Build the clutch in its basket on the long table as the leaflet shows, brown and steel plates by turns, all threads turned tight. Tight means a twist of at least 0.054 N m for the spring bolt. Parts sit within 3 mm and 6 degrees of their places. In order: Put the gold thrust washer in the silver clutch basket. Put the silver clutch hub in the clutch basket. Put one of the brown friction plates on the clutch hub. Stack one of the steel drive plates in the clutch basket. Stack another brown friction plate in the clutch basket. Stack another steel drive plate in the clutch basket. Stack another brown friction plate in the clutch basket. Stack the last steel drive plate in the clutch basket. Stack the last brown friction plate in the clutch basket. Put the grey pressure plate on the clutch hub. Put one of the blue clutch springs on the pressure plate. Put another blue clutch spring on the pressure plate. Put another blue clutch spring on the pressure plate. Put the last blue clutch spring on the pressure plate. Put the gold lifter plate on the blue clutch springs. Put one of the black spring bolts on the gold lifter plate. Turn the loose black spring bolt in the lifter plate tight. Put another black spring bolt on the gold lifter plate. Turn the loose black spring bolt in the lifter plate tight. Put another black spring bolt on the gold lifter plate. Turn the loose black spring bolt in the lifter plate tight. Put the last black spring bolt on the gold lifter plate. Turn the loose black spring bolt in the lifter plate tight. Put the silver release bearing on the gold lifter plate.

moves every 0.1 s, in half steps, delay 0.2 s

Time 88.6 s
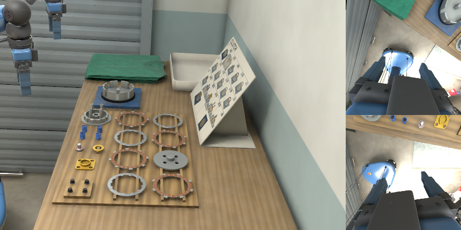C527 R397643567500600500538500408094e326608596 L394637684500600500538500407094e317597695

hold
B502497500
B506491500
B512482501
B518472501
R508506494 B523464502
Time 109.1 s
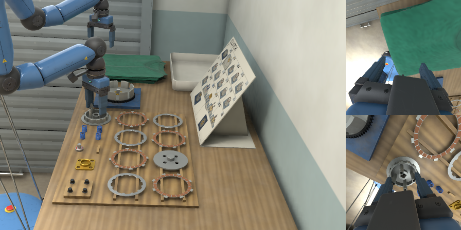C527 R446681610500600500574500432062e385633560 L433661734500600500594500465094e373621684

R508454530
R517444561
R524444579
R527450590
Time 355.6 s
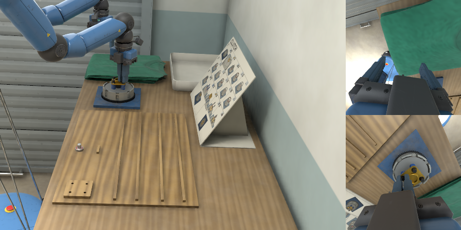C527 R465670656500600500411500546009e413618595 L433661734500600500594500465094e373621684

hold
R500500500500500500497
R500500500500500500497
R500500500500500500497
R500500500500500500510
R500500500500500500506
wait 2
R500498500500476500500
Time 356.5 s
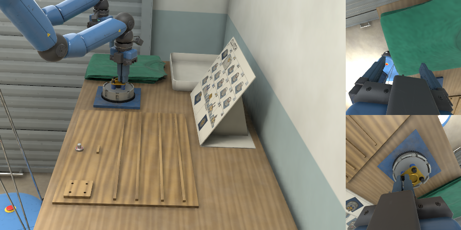C527 R465670656500600500411500546019e414618595 L433661734500600500594500465094e373621684

R500498498500430500500
R500500498500400500500
R500500500500392500500
R500500500500392500500
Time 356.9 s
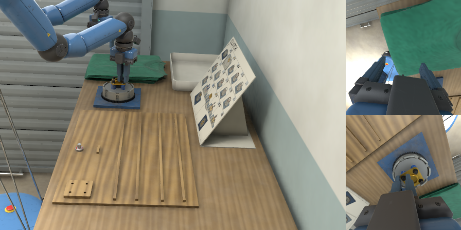C527 R465670655500600500400500502015e414618595 L433661734500600500594500465094e373621684

R500500500500390500500
R500500500500392500500
R500498500500392500500
R500498500500390500500
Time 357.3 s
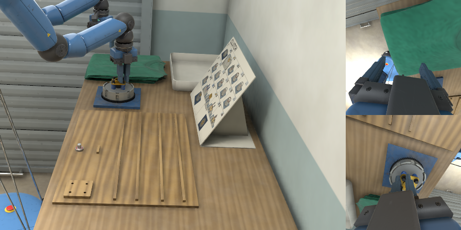C527 R465670655500600500424500435015e414618595 L433661734500600500594500465094e373621684

R500500500500390500500
R498500500500392500500
R498498500500392500500
R500498500500392500500
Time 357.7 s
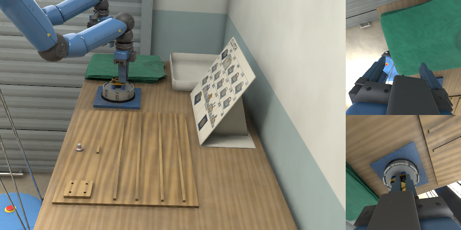C527 R465670656500600500498500400015e413618595 L433661734500600500594500465094e373621684

R500500500500390500500
R500500498500390500500
R500500498500392500500
R500498500500392500500
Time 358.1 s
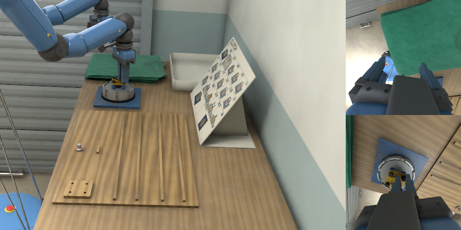C527 R465670655500600500580500439015e413618595 L433661734500600500594500465094e373621684

R500498500500392500500
R500498500500390500500
R500500500500392500500
R500500500500416500500
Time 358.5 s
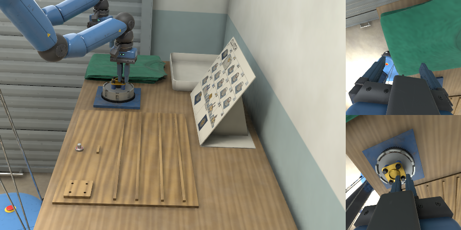C527 R465670655500600500600500508015e414618595 L433661734500600500594500465094e373621684

R500500500500460500500
hold
hold
R498498500500500498491
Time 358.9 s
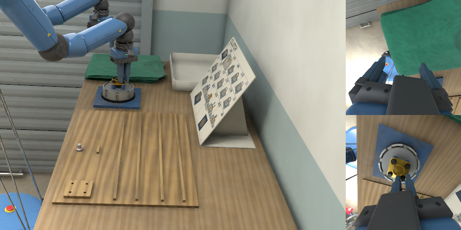C527 R465670656499600500584500554015e414618595 L433661734500600500594500465094e373621684

hold
hold
R500500500
hold
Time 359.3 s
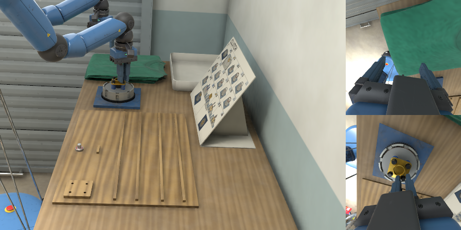C527 R465670656500600500584500554015e413618595 L433661734500600500594500465094e373621684

hold
R500500500500508500500
R500500500500546500497
R500500500500588500497
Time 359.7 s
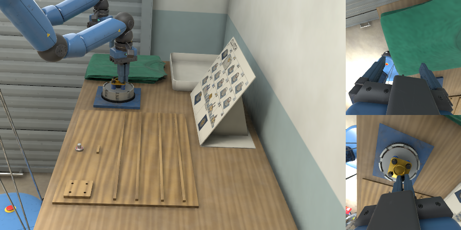C527 R465670655500600500585500552009e413618595 L433661734500600500594500465094e373621684

R500500500500606500497
R500500500500608500497
R500500500500610500500
R500500500500610500500
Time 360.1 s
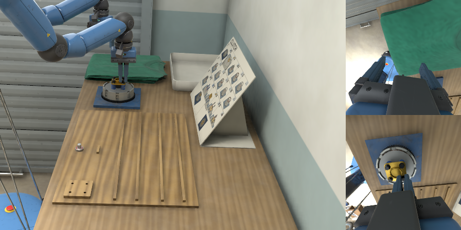C527 R465670655500600500600499491009e413618595 L433661734500600500594500465094e373621684

R500500500502608500500
R500500500502608500497
R502500500500610500500
R502500500500610500500
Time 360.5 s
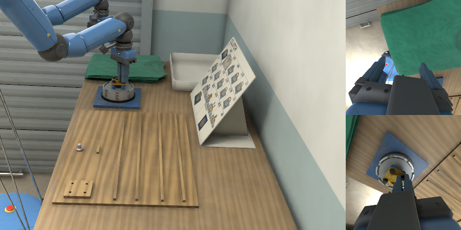C527 R465670655500600500551500414009e413618595 L433661734500600500594500465094e373621684

R500500500502608500497
R500500500502608500497
R500500500500608500500
R500500500500610500500
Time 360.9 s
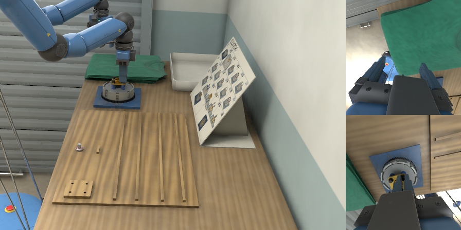C527 R465670655500600500481500402009e414618595 L433661734500600500594500465094e373621684

R500500500500610500497
R502500500500608500497
R502500500500608500497
R500500500500610498500
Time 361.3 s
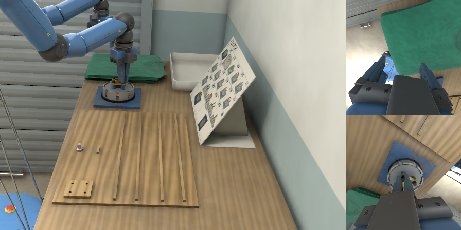C527 R465670655499600500409499458009e414618595 L433661734500600500594500465094e373621684

R500500500500610498500
R502500500500602500500
R502500500500562500500
hold
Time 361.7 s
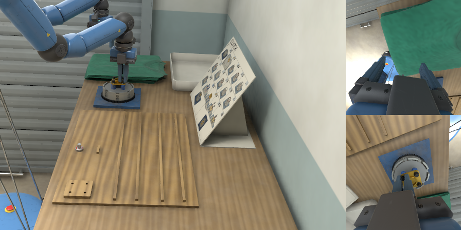C527 R465670655500600500404500529009e414618595 L433661734500600500594500465094e373621684

hold
hold
R502500500500500500510
R500500500500500500506
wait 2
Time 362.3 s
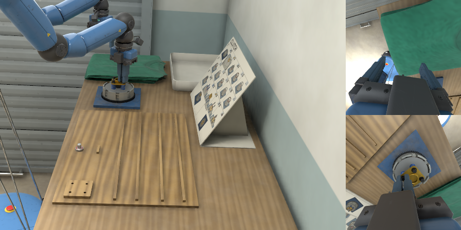C527 R465670655499600500411499546009e414618595 L433661734500600500594500465094e373621684

hold
hold
R500500500500476498500
R500500500500430500500
